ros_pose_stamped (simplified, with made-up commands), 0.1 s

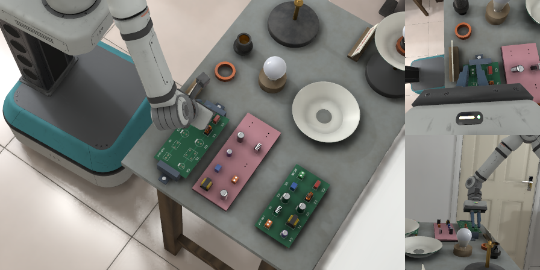R 528 -115 859, 4 58 -81, 100 -9 -1, 18. Camera 883 -785 2357, -19 37 -91, 87 50 2
pose: {position: {x: 0.5283, y: -0.1153, z: 0.8586}, orientation: {x: -0.702, y: -0.643, z: -0.223, w: 0.210}}
gripper: {position: 0.0177}

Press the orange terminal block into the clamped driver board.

pose: {position: {x: 0.5356, y: -0.1215, z: 0.8883}, orientation: {x: -0.702, y: -0.643, z: -0.224, w: 0.210}}
